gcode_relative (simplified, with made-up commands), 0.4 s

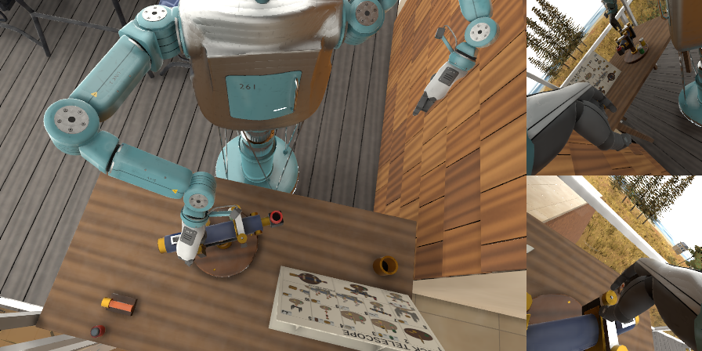R 517 -215 233, 0 -1 -100, 85 -52 1, 23, tips 15 20 125, 16 73 126, 7 43 74. L 171 460 305, 0 0 -100, -77 64 0, 33, tips 15 -14 124, 15 -80 125, 6 -44 74. Base. Camera 645 -71 1122, -34 6 -94, 10 99 2

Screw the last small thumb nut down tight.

T1 G91 G1 X-1.3 Y1.0 Z0.0 A0.1 B0.6 C41.5 S22.7
T2 G91 G1 X0.0 Y0.0 Z0.0 A0.0 B0.0 C0.0 S33.4
